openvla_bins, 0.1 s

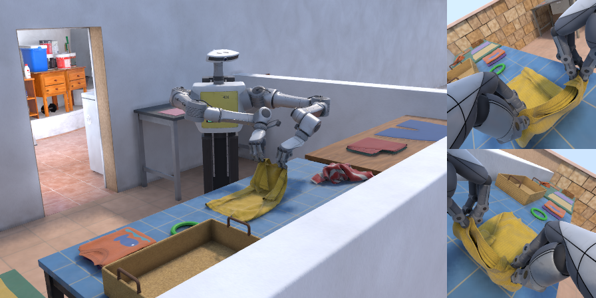R 184 50 2174, 11 98 13, -50 17 -85, 0, tips 17 42 135, 26 54 136, 7 56 137, -11 51 132. L 281 74 2081, -13 92 36, 86 -8 50, 0, tips 19 -52 130, 23 -64 136, 6 -59 135, -11 -54 132. Base. Camera 810, -3 -96 -28

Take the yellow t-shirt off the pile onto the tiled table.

133 134 135 127 127 128 1 128 128 128 128 128 128 128 128 128 128 128 128 133 134 135 127 128 129 0 128 128 128 128 128 128 128 128 128 128 128 128 128 128 128
